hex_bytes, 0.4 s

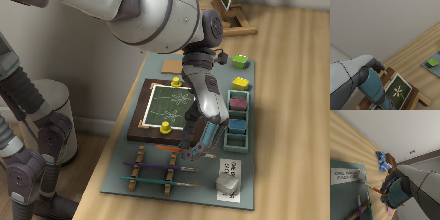R 44 658 689, -43 84 -32, 48 -8 -87, 4, tips 21 45 153, 34 68 154, 9 69 154. L 233 559 1443, 0 100 0, -96 0 29, 119, tips 21 13 152, 30 -130 154, 6 -130 154. Camera 781, -1 63 78, 100 1 0

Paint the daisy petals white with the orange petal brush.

839A938057B068F5E6FFF8008008008008008008008008007FF800800800800800000800800800800800800800800800
